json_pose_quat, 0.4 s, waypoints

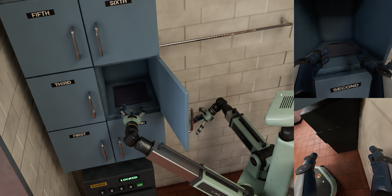R 554 -271 811, 49 58 -65, 63 -75 -20, 126, tips 0 -75 146, 12 74 147, -12 74 147. L 695 178 1265, 58 -81 -6, -81 -58 -9, 68, tips 0 43 146, 12 -42 147, -12 -42 146. Camera -144 1094 2299, 49 -61 -62, -82 -57 -9
{"right": {"position": [0.554, -0.271, 0.811], "rotation": [0.226, -0.868, -0.270, -0.350], "gripper": 0.126, "thumb": [0.000, -0.075, 0.146], "index": [0.012, 0.074, 0.147], "middle": [-0.012, 0.074, 0.147]}, "left": {"position": [0.695, 0.178, 1.265], "rotation": [0.285, 0.633, -0.362, 0.622], "gripper": 0.068, "thumb": [0.000, 0.043, 0.146], "index": [0.012, -0.042, 0.147], "middle": [-0.012, -0.042, 0.146]}}

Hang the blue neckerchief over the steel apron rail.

{"left": {"position": [0.753, 0.100, 1.238], "rotation": [0.263, 0.650, -0.396, 0.593], "gripper": 0.070, "thumb": [0.000, 0.044, 0.146], "index": [0.012, -0.043, 0.147], "middle": [-0.012, -0.043, 0.146]}}
